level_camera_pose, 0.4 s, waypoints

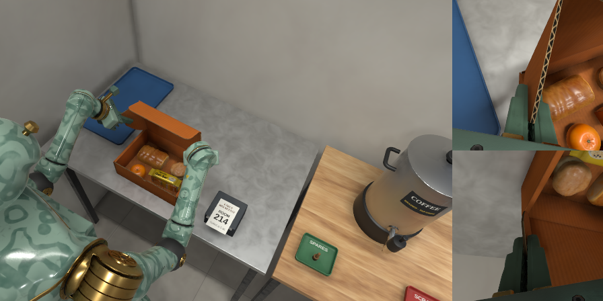R 20 958 633, 3 85 53, -100 7 -6, 3. L -256 959 786, 54 75 37, 49 8 -87, 3. Base. Camera 1144, 9 81 57, 99 -11 0
R505739408503585553400507494003 L436740447554575537549508413003 B500500500

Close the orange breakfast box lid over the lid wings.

R501739410513586549402503521005 L439739444543577547570504429005
